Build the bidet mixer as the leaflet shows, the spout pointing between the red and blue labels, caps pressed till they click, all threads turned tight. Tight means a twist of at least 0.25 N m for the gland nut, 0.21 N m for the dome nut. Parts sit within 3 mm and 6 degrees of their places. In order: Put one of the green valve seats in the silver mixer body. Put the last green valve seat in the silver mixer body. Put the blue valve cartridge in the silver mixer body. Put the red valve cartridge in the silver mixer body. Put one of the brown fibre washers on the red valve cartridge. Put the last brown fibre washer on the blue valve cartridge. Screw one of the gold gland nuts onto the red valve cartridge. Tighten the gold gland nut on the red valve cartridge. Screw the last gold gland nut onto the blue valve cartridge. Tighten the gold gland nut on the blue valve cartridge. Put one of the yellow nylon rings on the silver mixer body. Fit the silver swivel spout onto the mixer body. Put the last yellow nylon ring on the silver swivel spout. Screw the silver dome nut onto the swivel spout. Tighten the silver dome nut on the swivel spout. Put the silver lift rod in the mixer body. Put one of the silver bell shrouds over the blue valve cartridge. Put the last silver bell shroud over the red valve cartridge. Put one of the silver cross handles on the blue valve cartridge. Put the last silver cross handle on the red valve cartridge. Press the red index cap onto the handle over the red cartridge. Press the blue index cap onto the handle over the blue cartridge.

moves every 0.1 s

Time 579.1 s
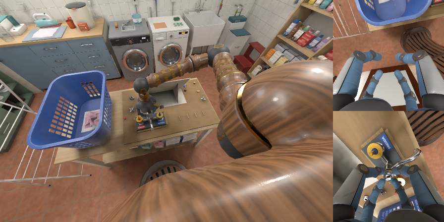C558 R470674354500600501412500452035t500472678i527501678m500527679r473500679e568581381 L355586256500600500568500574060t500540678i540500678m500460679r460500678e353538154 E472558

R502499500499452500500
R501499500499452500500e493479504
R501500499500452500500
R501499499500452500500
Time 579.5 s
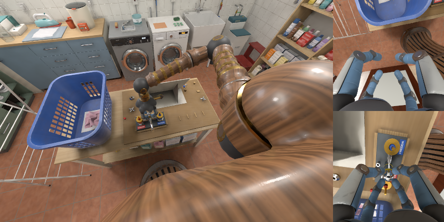C558 R470674354500600500469500405035t500472678i527501678m500527679r473500679e565572383 L355586256500600500568500574060t500540678i540500678m500460679r460500678e352538154 E472558

R501499500500453500500e493485502
R502499500500454501500
R502499499500454501500e494485501
R502500499500454500500
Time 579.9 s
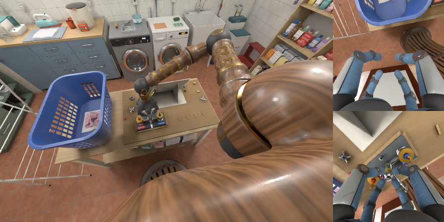C558 R470675354500600500540500408035t500472678i527501678m500527679r473500679e562566383 L355587256500600500568500574060t500540678i540500678m500460679r460500678e352539154 E472558

R501499500500454500500
R501499500500454500500e492486501 Le499501502
R501499500500453500500
R501500499500453501500
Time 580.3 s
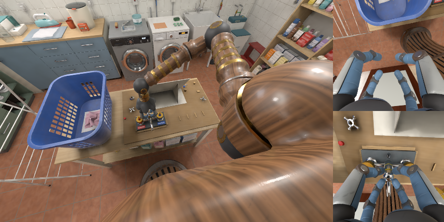C558 R470675354500600500591500458035t500472678i527501678m500527679r473500679e559559384 L355587256500600500568500574060t500540678i540500678m500460679r460500678e353538154 E472558

R502501500500456501500e494487500
R502501500500462500500
R501500500500470500500
R501501499500484500500
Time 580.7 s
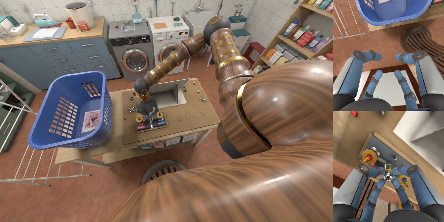C558 R470676354500600500600500509035t500472678i527501678m500527679r473500679e556555384 L355587256500600500568500574060t500540678i540500678m500460679r460500678e353538154 E472558

hold
hold
R502499500500502500500m500498500r502500500
R502499499499504500500t500504501i496499501m500494500r506500500
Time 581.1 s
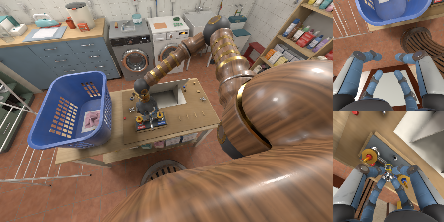C558 R470676354500600500600500509035t500472678i527501678m500527679r473500679e556555384 L355587256500600500568500574060t500540678i540500678m500460679r460500678e353538154 E472558

R501499499500506500500
R501499500500508500500t500505500i495500500m500494499r506500499
R501500500500517500500i494500499m500498499r501500499
R501500500500528500500t500503499i496500498m500495498r505500498
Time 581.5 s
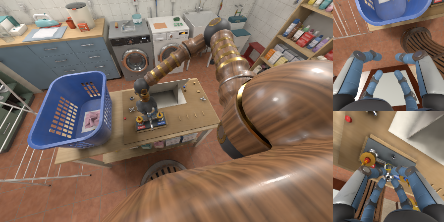C558 R470676354500600500600500493027t500476679i524500679m501523680r477500680e557557384 L355587256500600500568500574060t500540678i540500678m500460679r460500678e353538154 E472558

R501499499500538500500t500508496i490500495m499489494r512500494e504511500
R501499499500544500500t500512494i484501492m499482491r519499491
R501499500501546500500t500513493i482501490m498481489r520499489e505512500
R502499500501547500500m498481490r519499490
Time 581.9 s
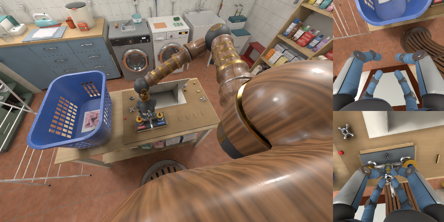C558 R470675354500600500569500428024t500478679i522500679m501521679r478500679e560561384 L355586256500600500568500574060t500540678i540500678m500460679r460500678e353538154 E472558

R502499500500547500500e505514499
R502498500500547500500i484501491r518499490
R502498500501547500500
R501499500501547500500e506515499
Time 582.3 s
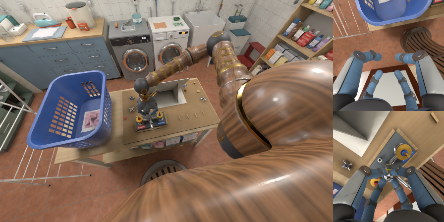C558 R470675354500600500503500400024t500478679i522500679m501522679r478500679e563568383 L355586256500600500568500574060t500540678i540500678m500460679r460500678e353537154 E472558

R501499500500547500500
R502498500500547500500e506515498
R502498500500547500500
R502499500500547500500
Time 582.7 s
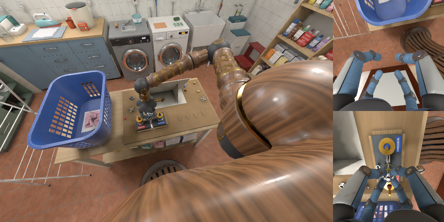C558 R470675354500600500442500418024t500478679i522500679m501522679r478501679e566576382 L355586256500600500568500574060t500540678i540500678m500460679r460500678e353538154 E472558

R502499499500547500500e504516497
R502498499500546499500
R502498499500546499500
R502499500500548500500
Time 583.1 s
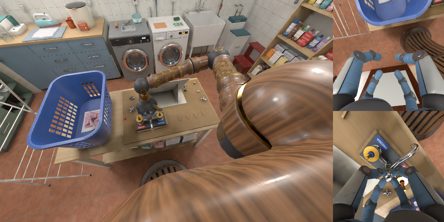C558 R470675354500600500401500486024t500478678i522500679m501522679r478501679e569584380 L355586256500600500568500574060t500540678i540500678m500460679r460500678e353538153 E472558

R502498499500549500500e504522494
R502498499500549500500t500511494m497482490r518497490
R502499499500549500500e502522493
R502498499500549500500
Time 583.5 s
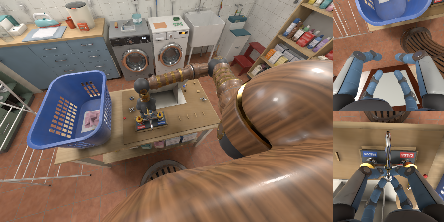C558 R470675354500600500414500551024t500478678i522500679m501522679r478500679e571594377 L355586256500600500568500574060t500540678i540500678m500460679r460500678e353538153 E472558

R502498499500549499500e501522492
R502498499500549499500
R502499499500549500500e501524490
R502498499500549500500
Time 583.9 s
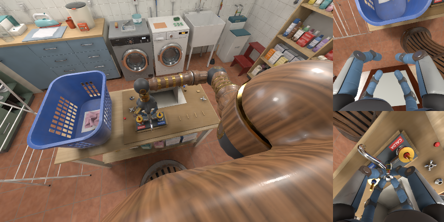C558 R470675354500600500482500598024t500478679i522500679m501521679r479500679e572605373 L355586256500600500568500574060t500540678i540500678m500460679r460500678e353538153 E472558

R502498499500549500500
R501499499500549500500i483502491m496482490e499526487
R501498499501550500500
R501498499501549500500e497527485
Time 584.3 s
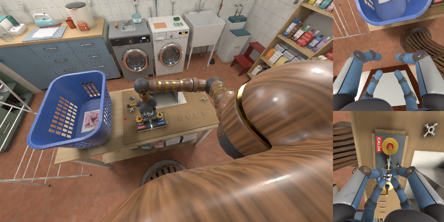C558 R470675354500600500556500583024t500478679i522500679m500521679r478500679e572618366 L355586256500600500568500574060t500540678i540500678m500460679r460500678e353538154 E472558

R502498499500542500500
R502498499500532500500
R501498499500517500500e497507495
hold
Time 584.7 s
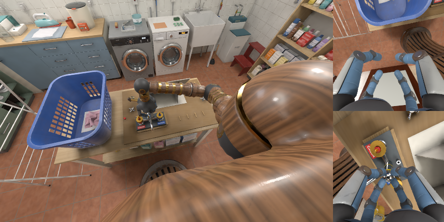C558 R470676354500600499584500555024t500478679i522500678m500521679r478499679e572626361 L355586256500600500568500574060t500540678i540500678m500460679r460500678e353538154 E472558

Rt500510495i486502493m497485493r516499492
Rt500508496i489501494m497488494r513499493
hold
Rr514499493
hold
R501497498
hold
Ri488501494m498486493
Rt500510495i486501493m498484492r517499491
Ri485501492m498483491
Rt500505497i493500496m499492496r509500496
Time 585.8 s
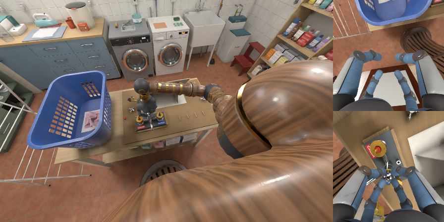C558 R470676354500600500583500555024t500478679i522500679m500522679r478500679e571626361 L355586256500600500568500574060t500540678i540500678m500460679r460500678e353538153 E472558

R501496499t500499500i501500500m499500500r499500500
R501496499500495500500m500501500
R501495499500487500500t500498500i501500500m500501500r498500500
R501496499500473501500i501500499m500501499r498500499e501483512
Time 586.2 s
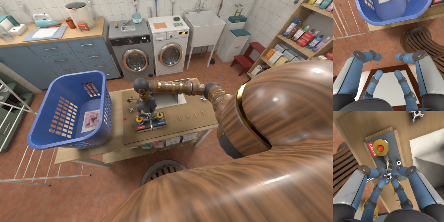C558 R469674354500600500574500567030t500475679i525501679m500525680r475500680e571624363 L355586256500600500568500574060t500540678i540500678m500460679r460500678e353538154 E472558

R501498499500458501500t500497499i502500499m500502499r497500499e502474516
R501499500500451500500t500498500i503500499m500502499
R501500500500451500500r498500500e500472516
R502500500500451500500i501500500
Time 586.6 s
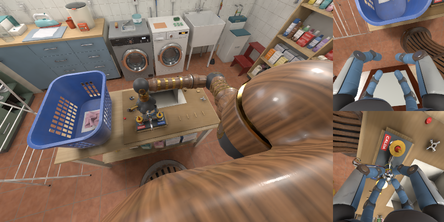C558 R469674354500600501509499600034t500473679i528501678m500527679r473500679e572612370 L355586256500600500568500574060t500540678i540500678m500460679r460500678e352538154 E472558

R502499499499451500500m500501500r499500500e499473513
R502499499499451500500t500499500
R501499500500451500500
R501499500500451500500e496476510
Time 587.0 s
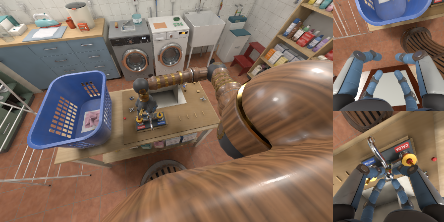C558 R469674354501600501437500578035t500472679i527501678m500528679r472500679e571601375 L355586256500600500568500574060t500540678i540500678m500460679r460500678e352538154 E472558

R501499500499451500500i500499501
R502499500499451500500e496474509
R502499499500452501500
R501499499500452501500
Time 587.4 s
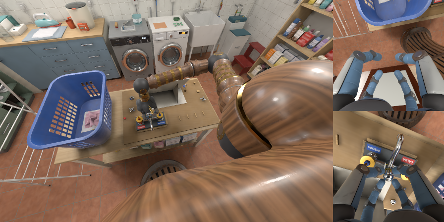C558 R470674354500600501401500513036t500472679i528500679m500528679r472500679e570589379 L355586256500600500568500574060t500540678i540500678m500460679r460500678e353538154 E472558

R501499500500451500500e493478506
R501499500500452500500
R501499500500453500500
R502500500500454500500e493482504
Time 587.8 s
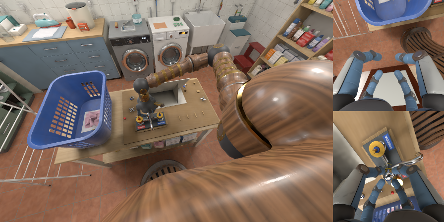C558 R469674354500600500418500442036t500472679i528500679m500528679r472500679e568581381 L355586256500600500568500574060t500540678i540500678m500460679r460500678e353538154 E472558

R502499499500454500500
R501499499500453500500
R501499500500453500500e491481503
R502499500500453500500
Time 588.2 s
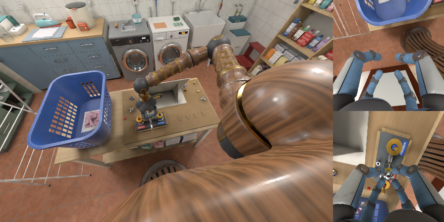C558 R469674354500600500478500403036t500472679i528500679m500528679r472500679e564572383 L355586256500600500568500574060t500540678i540500678m500460679r460500678e353538154 E472558

R502499500500453500500
R501500499500453500500e493485502
R501500499500453500500
R502500500500455500500
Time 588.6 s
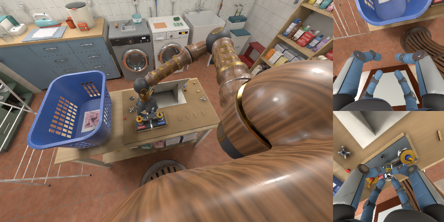C558 R469674354500600500541500409036t500472679i528500679m500528679r472500679e561565383 L355586256500600500568500574060t500540678i540500678m500460679r460500678e353538154 E472558

R502501500499460500500e494488501
R501501500499468500500
R501500499500482500500
R501499499500494501500
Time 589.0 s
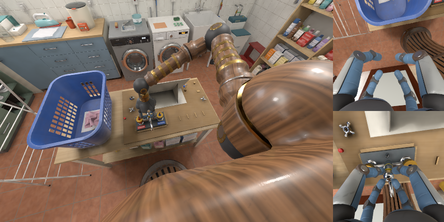C558 R470675354500600500578500438036t500472679i528500679m500528679r472500679e559561384 L355586256500600500568500574060t500540678i540500678m500460679r460500678e353538154 E472558

hold
hold
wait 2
R501500500
R501501500
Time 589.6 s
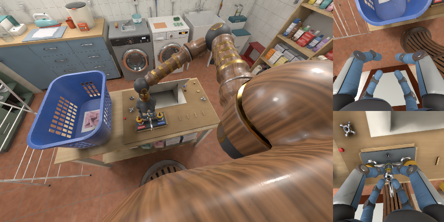C558 R469675354500600500578500438036t500472679i528500679m500528679r472500679e560561384 L355586256500600500568500574060t500540678i540500678m500460679r460500678e353538154 E472558

hold
R502500500
hold
hold
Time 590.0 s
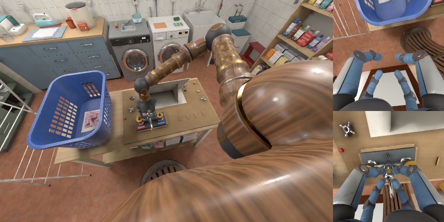C558 R470675354500600500578500438036t500472679i528500679m500528679r472500679e560561384 L355586256500600500568500574060t500540678i540500678m500460679r460500678e353538154 E472558

R501499499500502500500t500505500i494500500m500495500r504500500
R501499499501504500500
R501499500501505500500t500505500i494500499m500494500r505500500
R501500499500507500500t500499500i499500499m500497500r505500500
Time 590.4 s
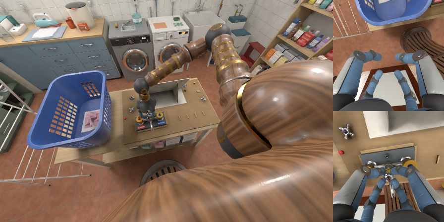C558 R470675354500600500575500434029t500476679i524500680m500525680r475500679e560561384 L355586256500600500568500574060t500540678i540500678m500460679r460500678e353538154 E472558

R502500499500517500500t500503498i493500497m500494497r504500498
R502500499500528500500t500510495i483501492m500485492r513500493e504508500
R501500500500538500500t500517492i475501487m500478487r520500488
R501499500500544500500t500519490i473501484m500475485r524499485e504514499
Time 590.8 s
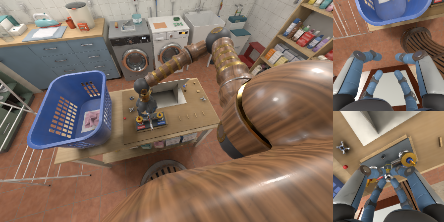C558 R470675354500600500543500410024t500478678i522499679m500522678r478501678e562565383 L355586256500600500568500574060t500540678i540500678m500460679r460500678e353538154 E472558

R501499499500546500500t500517490
R501499499500548500500t500516491r524498486
R501499499500549500500e506517498
R501499499500548501500r523497486
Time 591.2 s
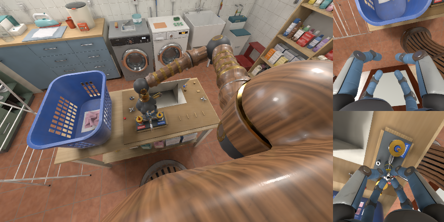C558 R470675354501600500471500404023t500478678i521499679m500521678r478501678e564573382 L355586256500600500568500574060t500540678i540500678m500460679r460500678e353538153 E472558

R501499499500544501500
R501498500500539500500e503512498
R501498500500536500500
R501499499501535500500
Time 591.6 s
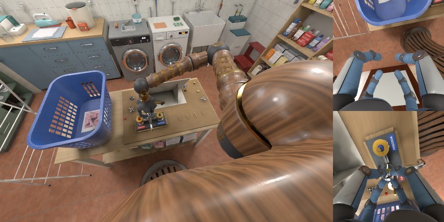C558 R469675354500600500424500435023t500478678i521499679m500521678r478501678e567580381 L355586256500600500568500574060t500540678i540500678m500460679r460500678e353538153 E472558

R501499499501534500500
R502498500500534500500
R502499500500535501500e504513496
R502499499500535500500
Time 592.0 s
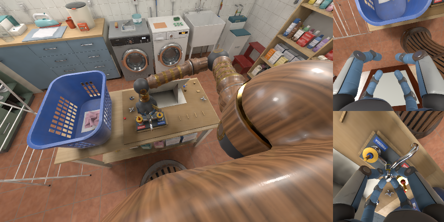C558 R470676354500600500401500490023t500478678i521499679m500521678r478501678e569587379 L355586256500600500568500574060t500540678i540500678m500460679r460500678e353538153 E472558

R502498499500534500500
R501499499500534500500
R502499499501535500500i475502485m499476486r523496486e502515496
R502498499501535500500
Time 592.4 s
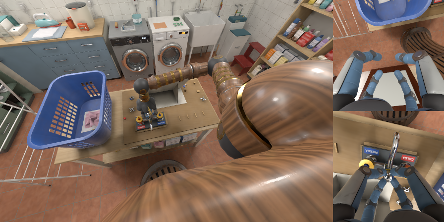C558 R470676354500600500409500543023t500478678i521499679m500521678r478501678e571594377 L355586256500600500568500574060t500540678i540500678m500460679r460500678e353538153 E472558

R502498499500534500500
R502499499500534500500e502516494
R501499499500535500500
R501498499500535500500m497476485r523494486
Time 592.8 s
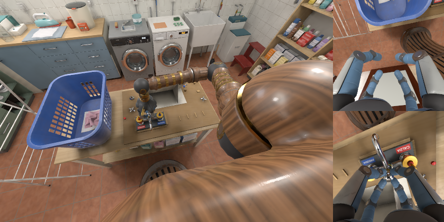C558 R470675354500600499444500583023t500478678i521498679m501521678r478502677e572601374 L355586256500600500568500574060t500540678i540500678m500460679r460500678e353537153 E472558

R502498499501535500500e500516493
R502498499501535500500i475506485r523492486
R501498499500535500500m494476486r522491486
R501498499500535500500t500517490i475508485m493476486r522489486e498518492
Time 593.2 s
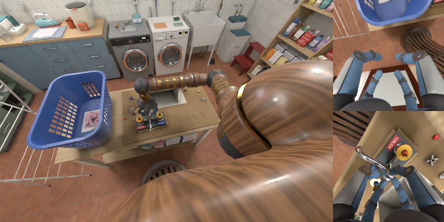C558 R470676354500600499494501600023t500478678i521496678m504521678r479504677e573610370 L355586256500600500568500574060t500540678i540500678m500460679r460500678e353538153 E472558

R501498499501529500500
R501499500500493500500i475511485m490476485r522488486
Ri475512485m488476485r522487486
hold
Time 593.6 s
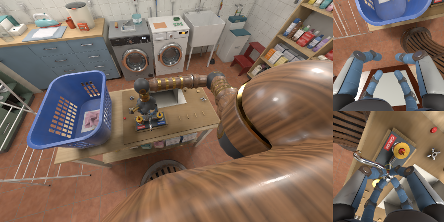C558 R469676354500600499500501600023t500478678i520497678m502521678r478501678e573611370 L355586256500600500568500574060t500540678i540500678m500460679r460500678e353537154 E472558

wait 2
R502500499t500512494i483505491m496483491r518496491
Rt500503499i495502498m498495498r505498498
Rt500499500i501500500m500501500r499500500
Rt500499500r499499500
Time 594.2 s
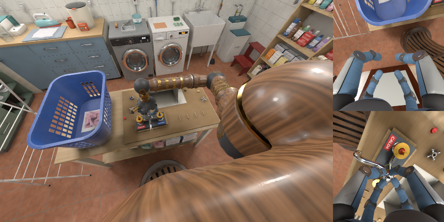C558 R469675354500600499500501600025t500477679i522497679m502523679r477501678e573611370 L355586256500600500568500574060t500540678i540500678m500460679r460500678e353537154 E472558

R502498500t500498499i501501499m499501499r498499499
R502494500500500500500t500498499i502501499m499502499r498499499
R502485500t500495500i506501500m499505500r495500500
R503474501t500494500i506502499m499506500r495500501
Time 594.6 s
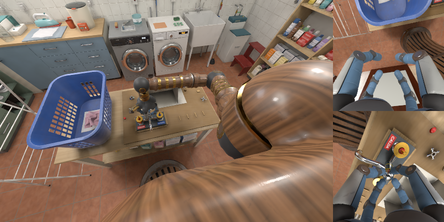C558 R470672354500600499500501600032t500474678i525498678m501525678r474500677e573610370 L355586256500600500568500574060t500540678i540500678m500460679r460500678e353537154 E472558

R509462507500501501500t500496501i505502500r497500501e508481507
R517454516500501503500m499502501
R525454525500501504500
R532458532500502504500
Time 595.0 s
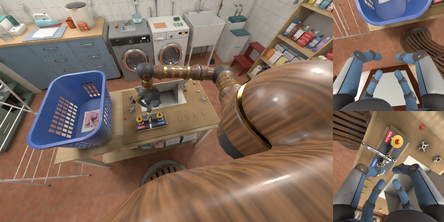C558 R476654361496600500502500600040t500470679i530499678m500530679r471500678e581602372 L355586256500600500568500574060t500540678i540500678m500460679r460500678e353538154 E472558

R535461535500502504500i500501501e540480493
R536463537500502504500e539480491
R536465537500503504500e537483489
R537468538500503504500e535486487
